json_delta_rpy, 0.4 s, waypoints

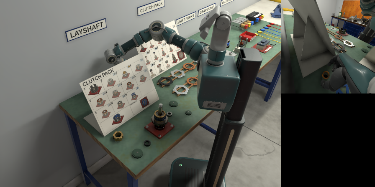R 526 -323 51, 0 -46 -89, -100 -3 1, 33, tips 15 13 125, 15 80 125, 6 43 74, -10 40 66, -22 39 59. Base. Camera 211 989 930, 15 -77 -62, -98 -18 -1

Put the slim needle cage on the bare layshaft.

{"arm": {"position": {"x": 1.4, "y": 0.9, "z": -24.9}, "rotation": {"roll": -0.3, "pitch": -0.2, "yaw": 0.4}, "grip": 0.26, "thumb": {"thumb_x": 0.1, "thumb_y": 4.8, "thumb_z": 0.1}, "index": {"index_x": 0.0, "index_y": -5.0, "index_z": 0.0}, "middle": {"middle_x": 0.0, "middle_y": -0.1, "middle_z": 0.0}, "ring": {"ring_x": 0.0, "ring_y": 0.7, "ring_z": -0.3}, "little": {"little_x": 0.2, "little_y": -0.1, "little_z": -0.1}}, "base": {"forward": -0.4, "left": 0.0, "turn_left": 0.0}}
